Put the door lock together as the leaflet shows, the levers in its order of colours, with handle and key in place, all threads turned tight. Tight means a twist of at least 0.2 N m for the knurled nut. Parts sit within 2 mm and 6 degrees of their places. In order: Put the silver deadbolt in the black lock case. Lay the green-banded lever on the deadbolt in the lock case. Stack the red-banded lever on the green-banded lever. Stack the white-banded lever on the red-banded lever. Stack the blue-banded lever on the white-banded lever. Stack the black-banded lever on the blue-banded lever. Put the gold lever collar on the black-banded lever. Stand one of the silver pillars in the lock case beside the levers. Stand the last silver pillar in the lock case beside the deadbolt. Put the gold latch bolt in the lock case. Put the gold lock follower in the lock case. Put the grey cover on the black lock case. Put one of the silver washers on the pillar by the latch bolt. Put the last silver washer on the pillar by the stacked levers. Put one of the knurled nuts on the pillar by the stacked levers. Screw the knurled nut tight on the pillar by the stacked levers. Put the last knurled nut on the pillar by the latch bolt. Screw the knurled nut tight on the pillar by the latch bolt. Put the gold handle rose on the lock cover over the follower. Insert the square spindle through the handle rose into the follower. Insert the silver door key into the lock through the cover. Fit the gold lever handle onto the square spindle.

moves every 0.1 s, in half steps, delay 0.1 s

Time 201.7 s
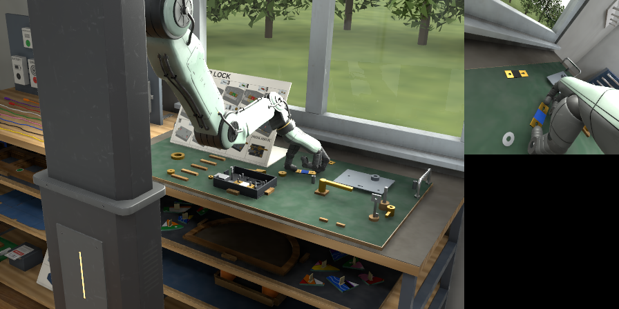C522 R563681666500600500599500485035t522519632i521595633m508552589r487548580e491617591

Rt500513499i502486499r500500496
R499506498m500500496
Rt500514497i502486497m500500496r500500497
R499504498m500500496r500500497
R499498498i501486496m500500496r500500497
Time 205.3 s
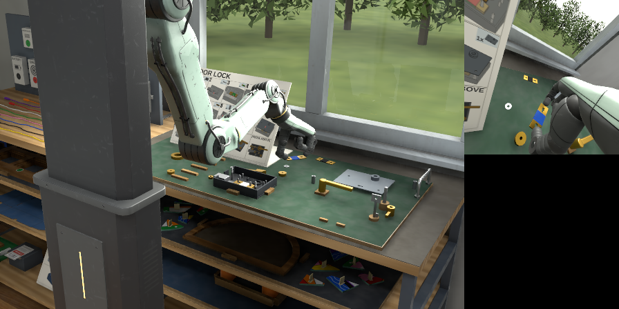C522 R553665660500600501592499540035t521519634i521593635m508554576r487552568e483620572

R476494485501462502500t499514496i502486496
R476496485501462502500
R476496485500464500500
R476496485500464500500
R476496485501462502500
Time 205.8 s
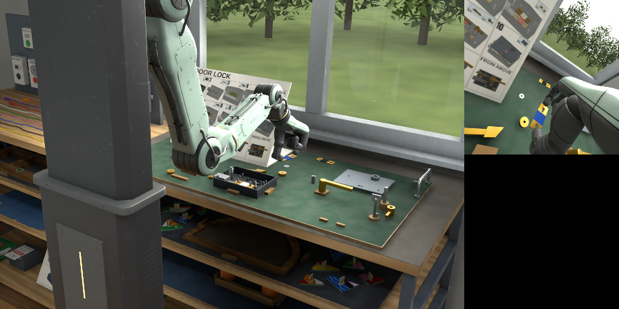C522 R546663656500600501572499570035t520519634i521594635m508554576r487552568e480624563

R477496487501462502500
R479498486499464503500
R478498484499464503500
R476500485501462502500
R475500486501462502500
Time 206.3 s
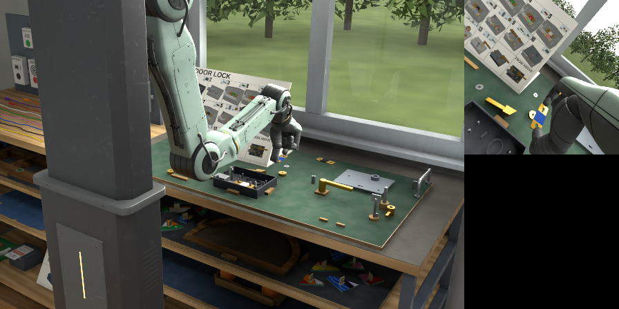C522 R540663652498600501542500591035t520519634i521594635m508554576r487552568e479625558

R476498485501462502500
R476500485498462501500
R477500487498464501500
R477500487501464502500
R477502487501462502500
